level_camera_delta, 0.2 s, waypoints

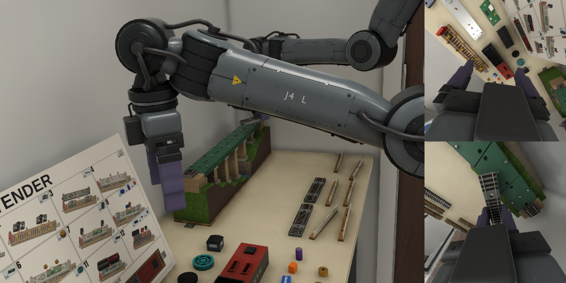R 124 349 1297, 0 100 0, -51 0 86, 29. L -92 252 570, 0 100 0, -31 0 95, 94. Base. Camera 516, -3 31 95, 100 9 0

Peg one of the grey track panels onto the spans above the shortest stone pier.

R478497505500467500489 L500500500
